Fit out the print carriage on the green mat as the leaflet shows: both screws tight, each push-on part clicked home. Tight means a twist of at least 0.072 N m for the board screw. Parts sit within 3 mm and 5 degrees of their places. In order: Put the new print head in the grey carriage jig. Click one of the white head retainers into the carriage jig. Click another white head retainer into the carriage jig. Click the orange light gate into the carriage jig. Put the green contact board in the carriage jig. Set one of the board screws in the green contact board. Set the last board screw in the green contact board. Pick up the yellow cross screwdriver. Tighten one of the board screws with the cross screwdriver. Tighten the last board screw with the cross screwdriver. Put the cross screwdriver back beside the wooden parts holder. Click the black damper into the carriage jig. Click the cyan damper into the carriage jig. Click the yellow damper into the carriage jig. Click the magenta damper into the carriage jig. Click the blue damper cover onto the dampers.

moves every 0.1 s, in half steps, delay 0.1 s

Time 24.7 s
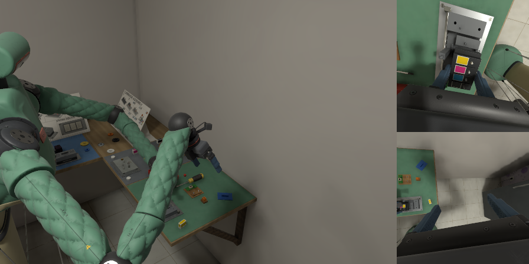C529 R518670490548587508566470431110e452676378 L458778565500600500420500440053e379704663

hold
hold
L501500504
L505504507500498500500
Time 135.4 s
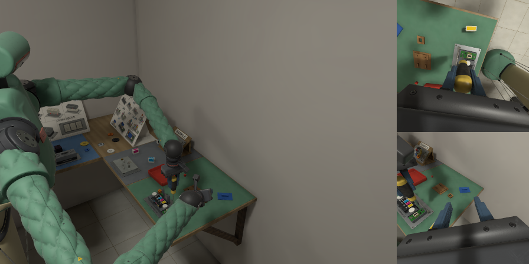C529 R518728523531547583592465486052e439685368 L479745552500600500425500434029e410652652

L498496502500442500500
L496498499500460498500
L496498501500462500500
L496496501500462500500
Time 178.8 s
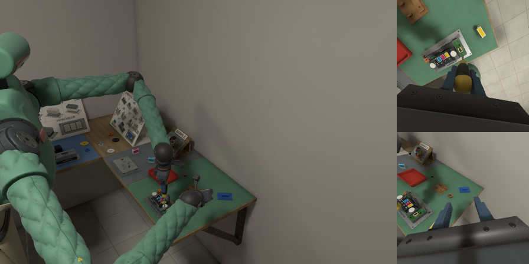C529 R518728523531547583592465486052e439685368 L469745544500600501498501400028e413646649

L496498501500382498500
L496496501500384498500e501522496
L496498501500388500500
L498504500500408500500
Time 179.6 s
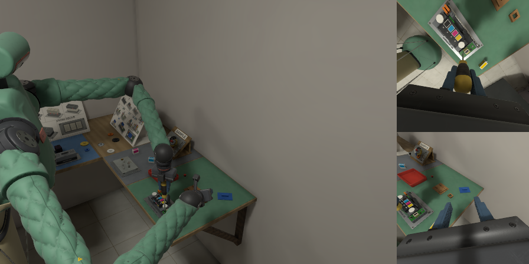C529 R518728523531547583592465486052e439685368 L469746544500600501596500473029e411652650

L498506502500546500500
L498506502500592500500
L498506502500616500500e511490486
L496506501500616500500
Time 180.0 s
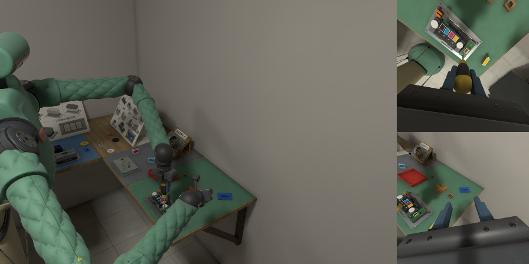C529 R518728523531547583592465486052e439685369 L469746544500600500584500446028e412651650

L496506501500618500500
L496506501500610500500e508492489
L498506502500586500500
L496506501500558500500
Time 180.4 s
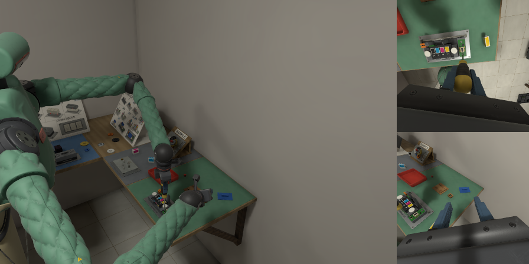C529 R518728523531547583592465486052e439685369 L469746544500600501520501402028e413647649

L496506501500544498500
L496506501498542498500
L498496502500494500500
hold
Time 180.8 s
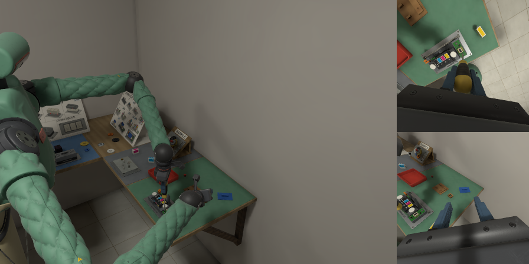C529 R518728523531547583592465486052e439685369 L469746545500600501484501401028e413646649

hold
hold
hold
L496500501500518498500
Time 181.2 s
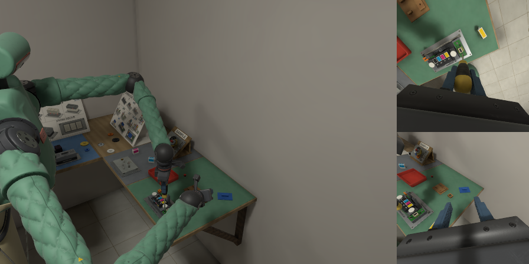C529 R518728523531547583592465486052e439685368 L469746545499600501494501400028e413646649

L496502501500532500500
L498502502500538500500
L498502502500534500500
L498502502500522500500
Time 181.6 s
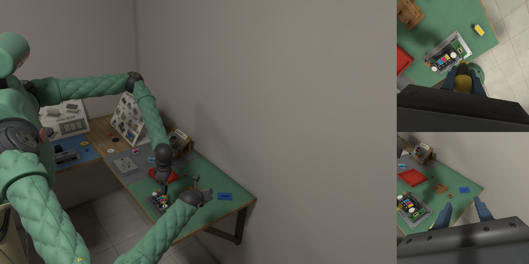C529 R518728523531547583592465486052e439685368 L469746545500600501477501403028e413646649

hold
hold
L496502499500516500500
L496502499500530500500e509500487
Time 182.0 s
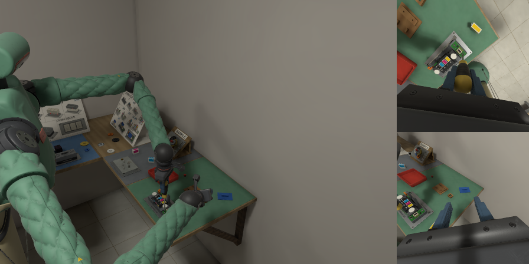C529 R518728523531547583592465486052e439685368 L469746545500600501468500405028e413646649

L496502501500526500500
hold
L498502502
hold
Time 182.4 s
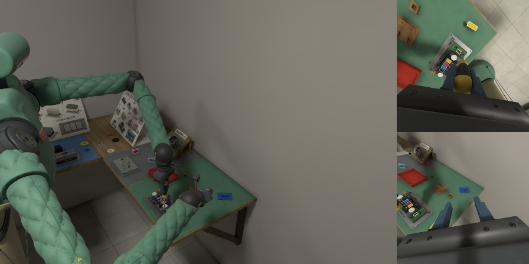C529 R518728523531547583592465486052e439685368 L469746544500600501454501411028e414644648

hold
hold
L496502501500544500500
L496502501500586500500
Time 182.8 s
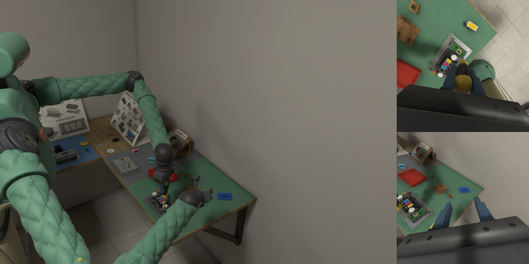C529 R518728523531547583592465486052e439685368 L469746544500600501452501412028e414644648

L496502501500608500500
L498502502500610500500e509494487
L498502502500612502500
L498502502500606502500
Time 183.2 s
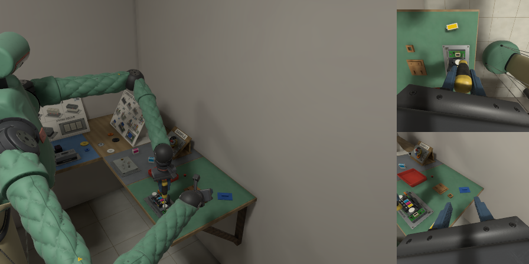C529 R518728523531547583592465486052e439685368 L469746544500600501405500469028e414642647

L496496501500470498500
hold
hold
hold
